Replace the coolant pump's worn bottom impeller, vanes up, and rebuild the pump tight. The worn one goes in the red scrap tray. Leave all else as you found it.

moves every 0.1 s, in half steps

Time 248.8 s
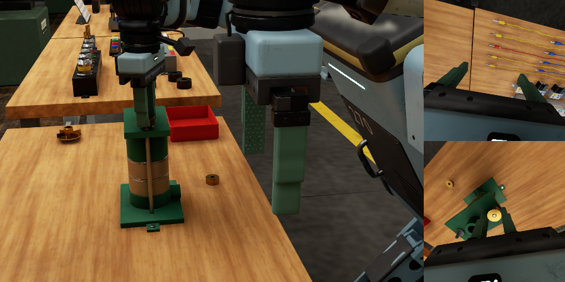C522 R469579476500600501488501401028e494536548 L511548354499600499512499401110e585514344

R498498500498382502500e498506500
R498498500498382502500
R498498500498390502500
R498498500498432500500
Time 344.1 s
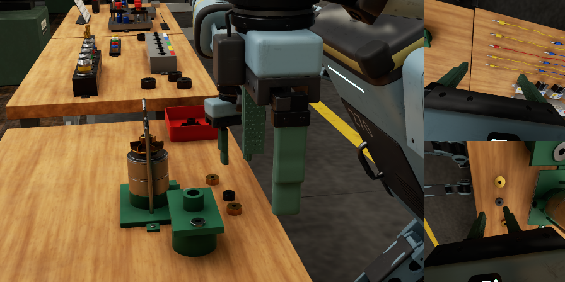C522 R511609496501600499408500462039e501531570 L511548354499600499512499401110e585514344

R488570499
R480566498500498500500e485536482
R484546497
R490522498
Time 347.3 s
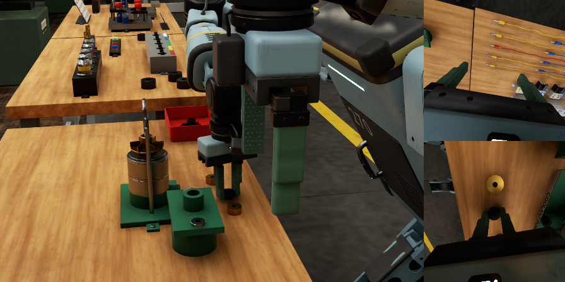C522 R506626496500600500409500459025e496542566 L511548354499600499512499401110e585514344

R470438496500450500500e512460513
R455422492498428502500
R445416490498418500500
R439416491500416500500
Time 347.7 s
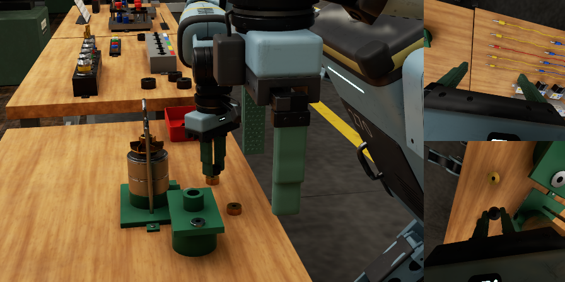C522 R497610494500600499439500421025e499534568 L511548354499600499512499401110e585515344

R437420490500416500500
R435420488500414502500
R433418487500410502500
R431418489500410502500
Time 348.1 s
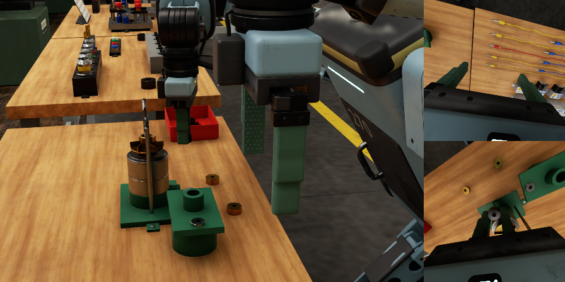C522 R483592492500600500499500400025e499531567 L511548354499600499512499401110e585515344

R431424489500414500500e496486472
R435434488500422500500e495488468
R447454490500438502500e496492472
R464478494500460502500
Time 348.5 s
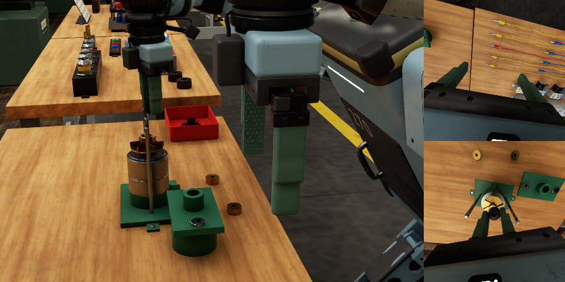C522 R469577490501600500554499416025e498529561 L511548354500600499512499401110e585515344

R482492498500480502500
hold
R498500500500498500500
hold
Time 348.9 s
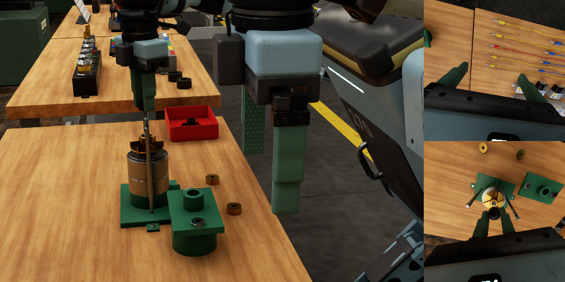C522 R467576490500600500561500421025e498529560 L511548354499600499512499401110e585515344

hold
hold
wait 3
R500508500
R500520500
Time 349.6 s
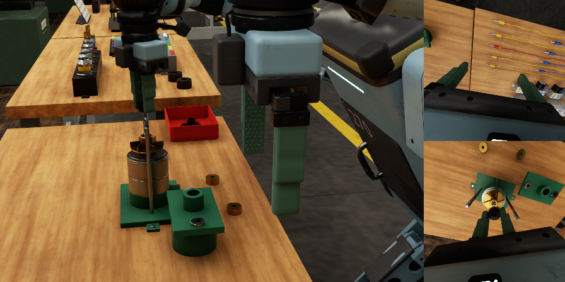C522 R467578490500600500561500421025e498530560 L511548354499600499512499401110e585515344

R500532500
R500538500
R500534500
R500524500
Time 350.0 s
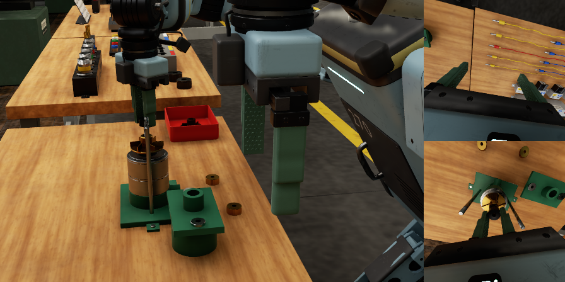C522 R467585490500600500561500421025e497533560 L511548354499600499512499401110e585515344

R500518500
R500512500
R500506500
R500502500
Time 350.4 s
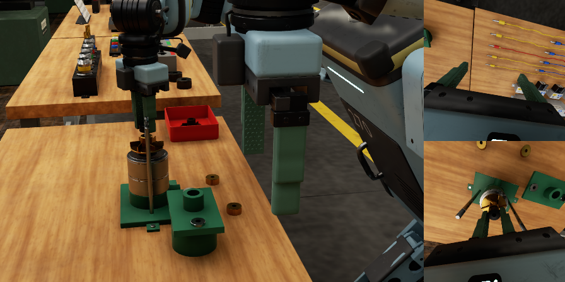C522 R467587490500600500561500421025e496535561 L511548354499600499512499401110e585515344

hold
hold
R500506500
R500512500500508500500
R500508500500548500500e502492500
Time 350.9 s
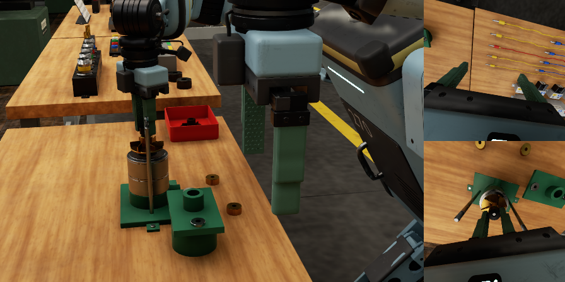C522 R467589490500600500556500417025e496535561 L511548354499600499512499401110e585515344

R500504500500592500500e504486501
R500504500500612500500
R500504500500614498500e505482497
R500504500500614498500
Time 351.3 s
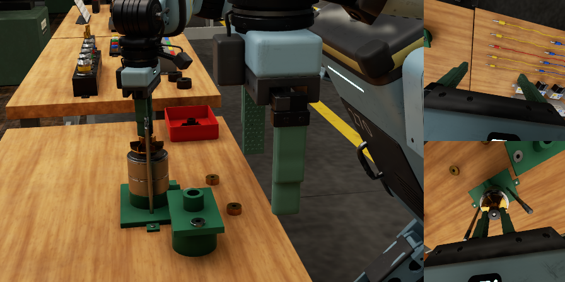C522 R467589490500600500477500403025e497532561 L511548354500600499512499401110e585515344

R500504500502616498500
R502504500502618498500
R502504500500616498500e505484497
R502504500500614498500
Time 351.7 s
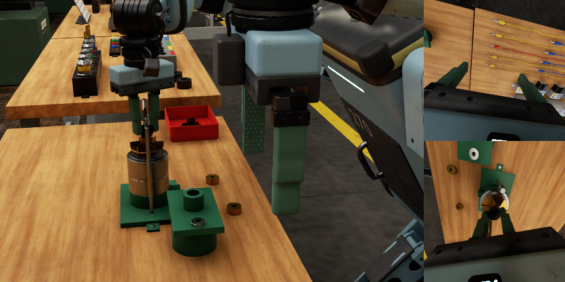C522 R467589490500600500410500456025e498528560 L511548354499600499512499401110e585515344

R502504500502614498500
R502504498502616498500e508476492
R500504498502616498500
R500504498500616498500
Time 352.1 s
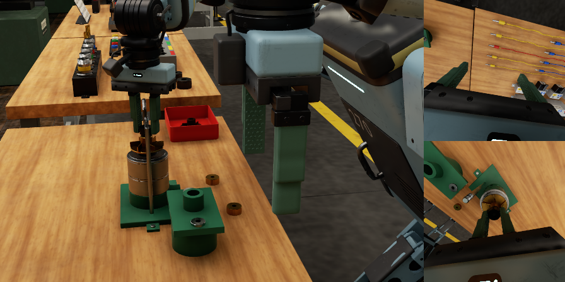C522 R467589490500600500409500540025e500524559 L511548354499600499512499401110e585515344

R500504498500616498500e510474492
R500504498500616498500
R500504498500616498500
R500504498500616498500
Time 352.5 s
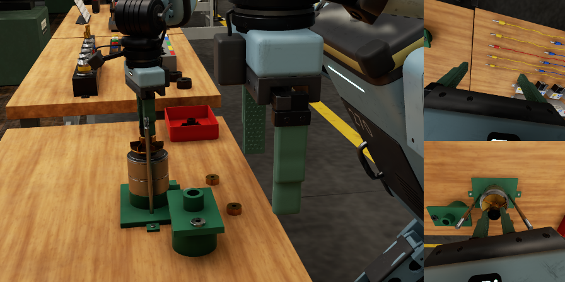C522 R468589490499600500473500596025e502518557 L511548354499600499512499401110e585514344

R500504498500614498500
R498506498500614498500e513472480
R498506498500616498500
R498506500500616498500
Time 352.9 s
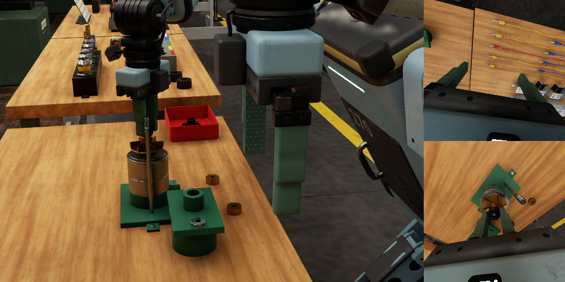C522 R468589490499600500556501583025e505512554 L511548354499600499512499401110e585515344

R498506500500616498500
R498506500502616498500
R498506500502608498500
R498506500500566498500
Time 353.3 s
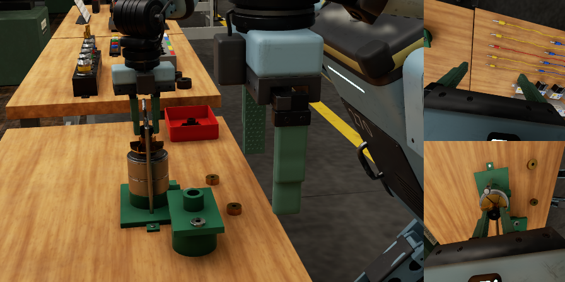C522 R467589490499600500599501517025e508507549 L511548354499600499512499401110e585515344

R500506500500522498500
hold
hold
R498500500500500500500
hold
hold
hold
R500500500500500500500
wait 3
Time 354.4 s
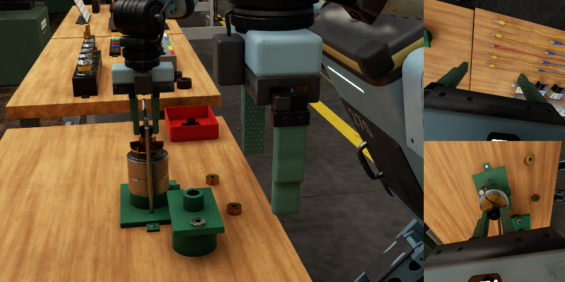C522 R467589490499600500599501512025e509506549 L511548354499600499512499401110e585515344

R502502500500448498510e473546531
R500504500500398500508e454582551
R495504503500384502500
R498500502500384502500
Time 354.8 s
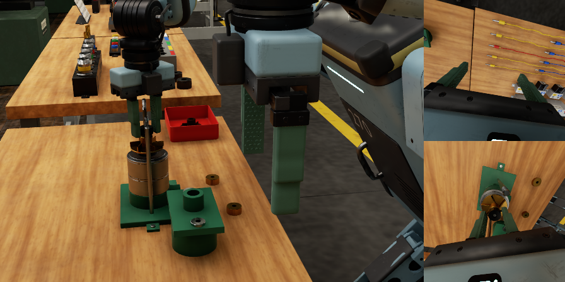C522 R467589490500600500575500566033e502517556 L511548354499600499512499401110e585515344

R502500498500382500500
R502500498500382500500
R500500502498382500500
R500500502498382500500e492520507
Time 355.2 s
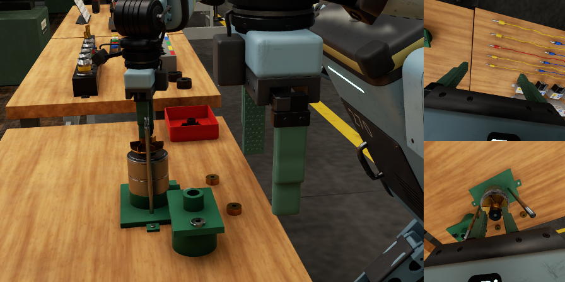C522 R467589490500600500495500600033e500524559 L511548354499600499512499401110e585515344

R500500500500384500500
R500500498500382502500
R498500500498382502500
R500500502498380500500e495514503
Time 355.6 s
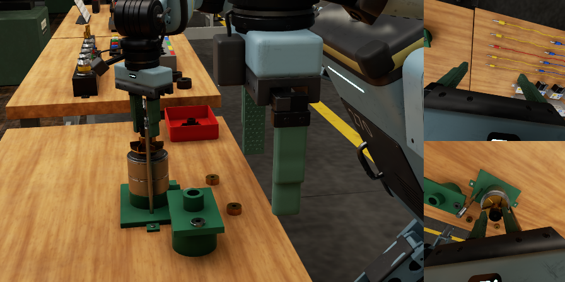C522 R467589490500600500419500559033e498529560 L511548354499600499512499401110e585515344

R500500500500382500500
R500498498500384500500
R500500500500382500500
R500500502498382502500e497514505
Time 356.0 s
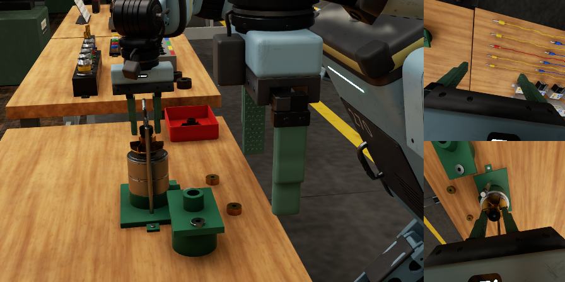C522 R467589490500600500403500474033e497533560 L511548354499600499512499401110e585515344

R500500500498382502500
R500500500500382500500
R500500500500382500500
R500500500500382500500e498512502
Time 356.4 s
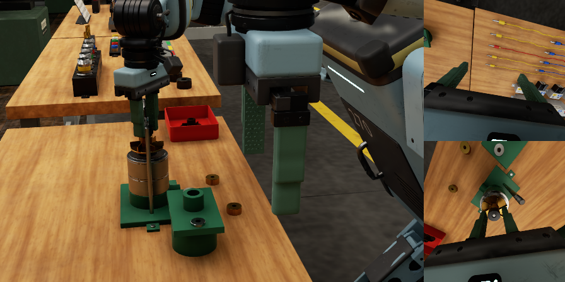C522 R467589490500600500461500408033e496536561 L511548354499600499512499401110e585515344

R500500500500384500500
R500498500500382502500
R500500500498382502500e498510502
R500500500500398500487
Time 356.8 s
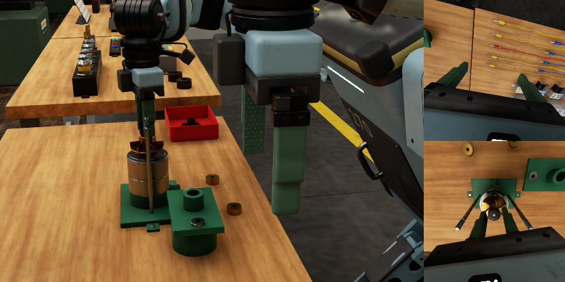C522 R467589490500600500547500412033e496539561 L511548354499600499512499401110e585514344

R500500500500482500500
R500502500500570498500
R500502500500612498500e502488498
R500502500500618500500
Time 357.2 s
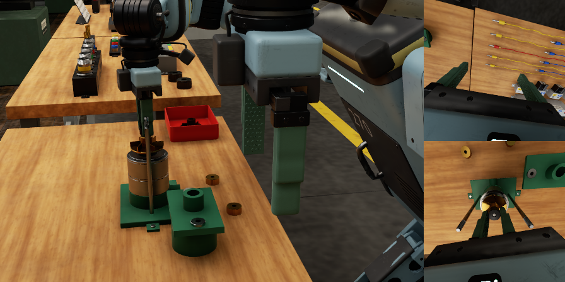C522 R467589490500600500520500402025e496538561 L511548354500600499512499401110e585515344

R500502500500618500492
R500504500500618498500e504486501
R500504498500618498500
R500504498500618498500
